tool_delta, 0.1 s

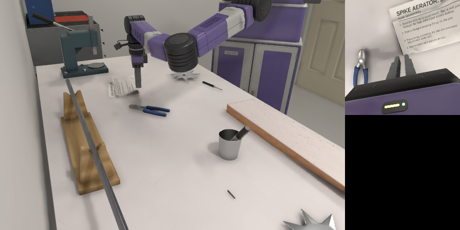R -151 485 1209, 0 100 0, -18 0 98, 14. Camera 541, 0 47 88, 100 -1 0

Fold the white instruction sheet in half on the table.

R503516526500500493500
